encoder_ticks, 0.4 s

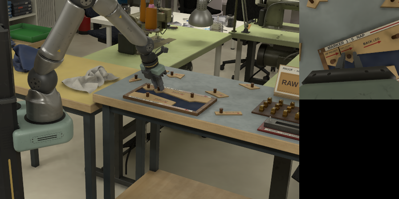R joints 46 23 43 120 -16 22 -10, 543 -38 31, 39 12 -91, 29 -96 0, 24. Torso joints 455. Base. Camera -418 -1799 768, 43 82 -37, 89 -45 2
2567,2308,2542,3413,1862,2293,1931,24,455,0,0,2048

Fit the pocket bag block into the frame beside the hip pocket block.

2614,2296,2607,3377,1899,2356,1866,24,455,0,0,2048
